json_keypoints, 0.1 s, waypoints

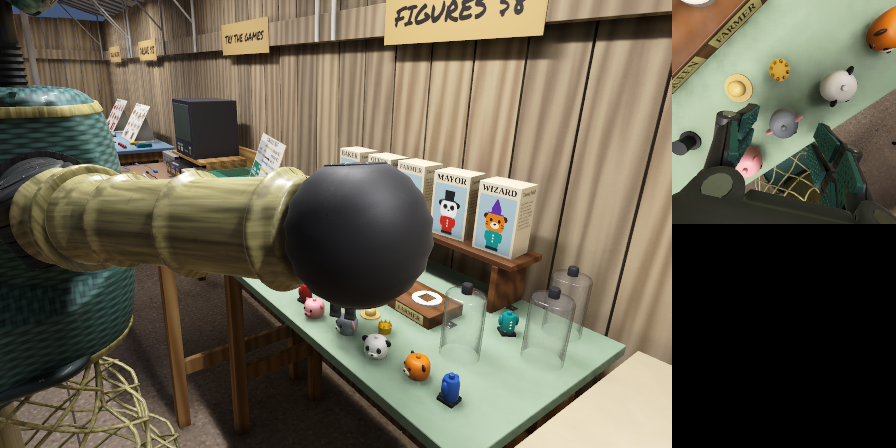R 550 -298 72, 0 0 -100, -77 -63 -1, 72. Base. Camera 94 -955 505, 51 80 -32, 85 -53 2
{"arm": {"points": [549.1, -298.1, 191.6, 585.1, -268.5, 71.8, 514.0, -326.6, 71.3]}, "base": [0.0, 0.0, 0.000]}

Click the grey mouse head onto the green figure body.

{"arm": {"points": [549.9, -298.8, 171.6, 585.4, -268.9, 51.8, 513.7, -326.2, 51.4]}, "base": [0.1, 0.0, 0.001]}
